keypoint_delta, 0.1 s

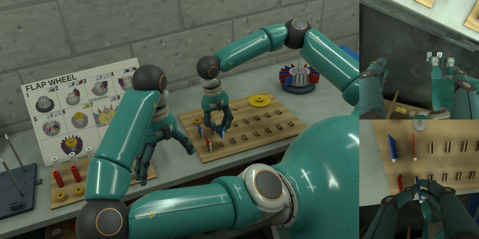R 46 698 929, 9 100 3, 96 -9 27, 0, tips 0 -8 146, 12 7 147, -12 8 146. L -108 569 634, 0 100 0, 82 0 58, 126, tips 0 75 145, 12 -74 147, -12 -74 147. Base. Camera 777, -7 57 82, 99 13 0

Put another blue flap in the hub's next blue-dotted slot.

R518473515500500500502500494t500511495i500489495m500493497 L500500500 B500500500
